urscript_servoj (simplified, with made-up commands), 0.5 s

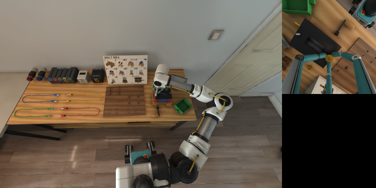R joints 112 49 -97 112 100 -91 -30, 583 -209 148, 0 0 -100, -4 100 -1, 19, tips 0 -15 199, 15 7 199, -14 8 199. Torso joints 254. Base. Camera 152 -18 978, 47 -6 -88, -13 -99 0
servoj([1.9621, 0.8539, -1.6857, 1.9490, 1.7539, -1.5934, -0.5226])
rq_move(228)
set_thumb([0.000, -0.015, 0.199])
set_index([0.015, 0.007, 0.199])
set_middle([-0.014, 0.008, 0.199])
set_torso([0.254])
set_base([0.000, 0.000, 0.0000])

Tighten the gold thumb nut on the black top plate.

servoj([2.0181, 0.8424, -1.7554, 1.9464, 1.7780, -1.5526, 0.7717])
rq_move(249)
set_thumb([0.000, -0.001, 0.194])
set_index([-0.009, 0.001, 0.191])
set_middle([0.004, -0.003, 0.192])
set_base([0.000, 0.000, 0.0001])
